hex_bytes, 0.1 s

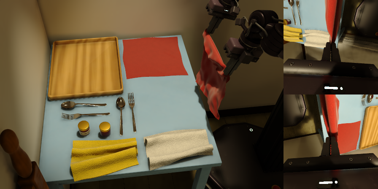R 270 767 1006, -31 95 -4, -94 -31 -11, 2. L 296 766 776, -31 95 -4, 94 31 11, 2. Base. Camera 1039, 0 75 66, 100 0 0

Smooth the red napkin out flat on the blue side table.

7FD7A68C486F800802F9780085C8C47AF7F1802F8E800800800
